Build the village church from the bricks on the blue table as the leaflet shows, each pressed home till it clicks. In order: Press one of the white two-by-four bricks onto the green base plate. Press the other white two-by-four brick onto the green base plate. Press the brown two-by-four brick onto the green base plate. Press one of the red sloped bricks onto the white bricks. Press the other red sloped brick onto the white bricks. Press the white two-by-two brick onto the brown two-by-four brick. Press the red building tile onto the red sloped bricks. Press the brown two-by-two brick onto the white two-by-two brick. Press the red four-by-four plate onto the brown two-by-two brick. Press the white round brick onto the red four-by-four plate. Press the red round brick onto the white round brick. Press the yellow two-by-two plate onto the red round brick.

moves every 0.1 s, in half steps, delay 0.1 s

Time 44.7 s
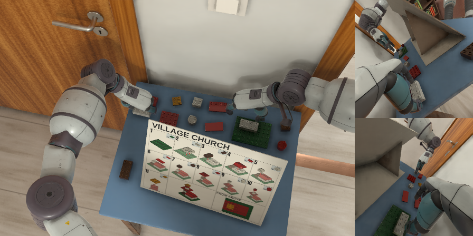C567 R548835394499600499403500525050t521510653i521606655m509554593e671761337 L459851406504599513403501526036t522481653i522405655m509445579e415769305

L500500500
hold
hold
hold
L499506502501500502500
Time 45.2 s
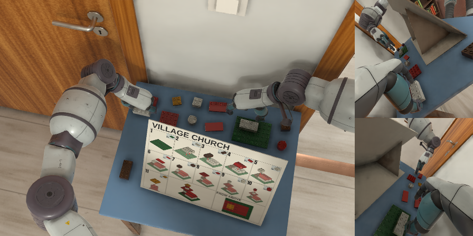C567 R548835394499600499403499525050t521510653i521606655m509554593e671761337 L459851406504599513403501525036t522481653i522405655m509445579e414769305

L501510502501498504500
L502512501
L502512501
L500512500
L500510500
